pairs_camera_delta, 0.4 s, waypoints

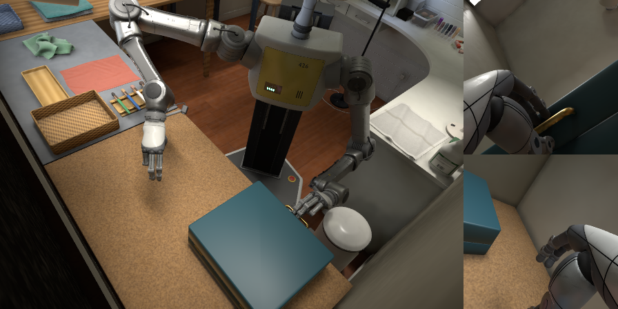R -233 43 1025, -11 82 56, 2 57 -82, 69, tips 12 8 134, 26 94 136, 7 94 135, -11 43 72. L 217 204 1084, -77 60 -24, 11 50 86, 25, tips 15 -29 134, 26 -71 136, 6 -71 135, -11 -43 71. Base. Camera 1016, 11 -64 -76

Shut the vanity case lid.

R: position x=+0 y=-1 z=+0 rotation rx=+0.0 ry=-0.1 rz=+0.1 grip=-1 thumb thumb_x=+0 thumb_y=+0 thumb_z=+0 index index_x=+0 index_y=+0 index_z=+0 middle middle_x=+0 middle_y=+0 middle_z=+0 ring ring_x=+0 ring_y=+0 ring_z=-1 | L: position x=+10 y=-8 z=+4 rotation rx=+0.0 ry=-0.1 rz=+0.3 grip=+10 thumb thumb_x=-1 thumb_y=+5 thumb_z=+0 index index_x=+0 index_y=-7 index_z=-1 middle middle_x=+0 middle_y=-7 middle_z=+0 ring ring_x=+0 ring_y=+0 ring_z=+0 | base forward=+0 left=+0 turn_left=+0.0
